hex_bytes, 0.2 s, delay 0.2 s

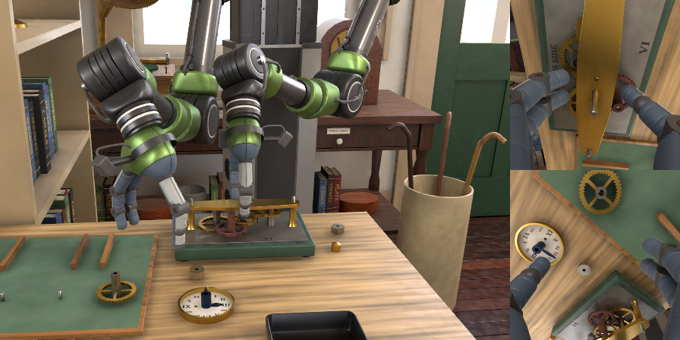R -146 339 728, 0 100 0, -78 0 62, 94, tips 0 -56 146, 12 55 146, -12 55 146. L -15 361 895, -1 100 3, 11 3 -99, 53, tips 0 36 146, 12 -34 147, -12 -34 147. Base. Camera 441, 1 32 95, 100 -2 0

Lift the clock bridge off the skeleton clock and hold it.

80080080080080080040B800800800800800800800800800800800800800800800B708007D2801800833801800833801800800800
